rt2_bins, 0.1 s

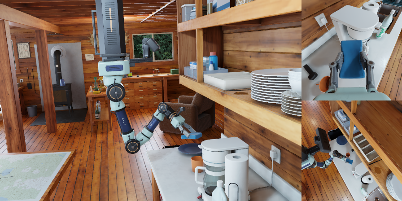R 417 -157 1214, 52 -66 -54, -79 -61 0, 48. Base. Camera -36 -1784 1751, 13 97 -19, 99 -15 -5

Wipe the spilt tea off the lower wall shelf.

0 128 116 141 126 125 135 128 128 128 128
